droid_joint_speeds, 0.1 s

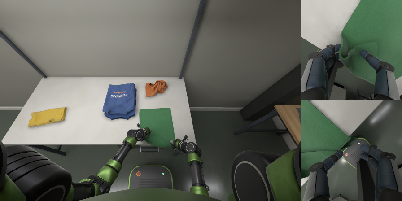R joints 9 -28 96 47 -51 95, 307 -191 853, 9 0 -100, -64 -76 -6, 42, tips 0 -30 145, 12 29 146, -12 29 147. L joints -25 -10 80 32 -34 127, 397 44 835, 9 0 -100, 57 -82 5, 41, tips 0 30 145, 12 -29 146, -12 -29 146. Torso joints 839. Base. Head 0 57. Camera 101 0 1831, 54 0 -84, 0 -100 0

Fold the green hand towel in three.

[0.01, -0.07, 0.36, -0.16, -0.21, 0.26, 0.67, 0.000, 0.000, 0.000, 0.000, 0.000, 0.000, 0.000, 0.000, 0.000, 0.04, -0.08, 0.40, -0.19, -0.29, 0.22, 0.67, 0.000, 0.000, 0.000, 0.000, 0.000, 0.000, 0.000, 0.000, 0.000, 0.000, 0.000, 0.000, 0.00, 0.00, 0.00]
